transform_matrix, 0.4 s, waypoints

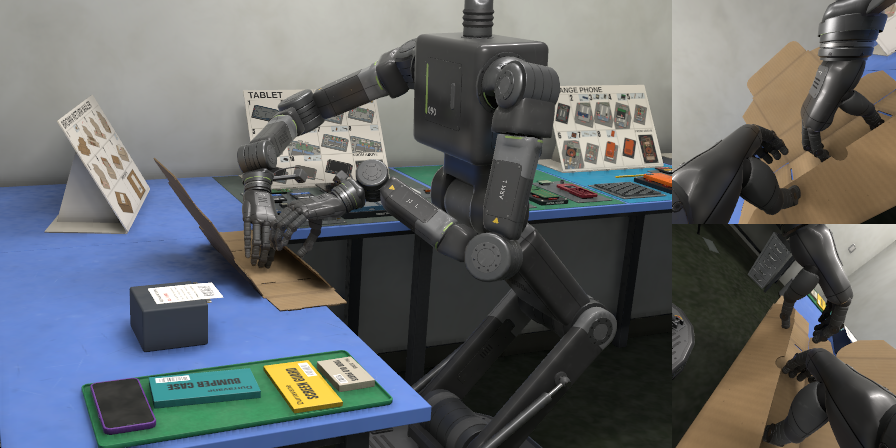R 447 -87 17, 15 1 -99, 7 100 2, 77, tips 14 -1 124, 20 91 126, 4 92 125, -12 93 122, -27 93 108. L 420 13 65, 42 1 -91, -91 -2 -42, 47, tips 15 -17 124, 21 -79 125, 4 -80 125, -12 -80 122, -28 -82 109. Base. Camera 1020 1662 623, -38 -88 -28, -92 38 4
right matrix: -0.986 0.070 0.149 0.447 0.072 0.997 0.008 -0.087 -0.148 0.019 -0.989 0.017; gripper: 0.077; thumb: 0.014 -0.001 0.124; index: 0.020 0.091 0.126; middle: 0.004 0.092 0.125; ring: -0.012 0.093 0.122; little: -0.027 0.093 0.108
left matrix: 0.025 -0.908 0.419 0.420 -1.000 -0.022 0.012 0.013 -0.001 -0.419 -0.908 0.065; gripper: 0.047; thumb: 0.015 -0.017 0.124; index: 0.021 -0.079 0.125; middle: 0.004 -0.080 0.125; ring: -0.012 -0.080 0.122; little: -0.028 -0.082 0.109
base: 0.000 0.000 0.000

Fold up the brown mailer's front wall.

right matrix: -0.988 0.064 0.141 0.444 0.065 0.998 0.004 -0.089 -0.140 0.013 -0.990 0.003; gripper: 0.062; thumb: 0.015 0.008 0.125; index: 0.021 0.089 0.126; middle: 0.004 0.091 0.125; little: -0.028 0.095 0.108
left matrix: 0.025 -0.907 0.420 0.410 -1.000 -0.021 0.013 0.014 -0.003 -0.421 -0.907 0.070; gripper: 0.048; thumb: 0.016 -0.017 0.124; index: 0.021 -0.080 0.125
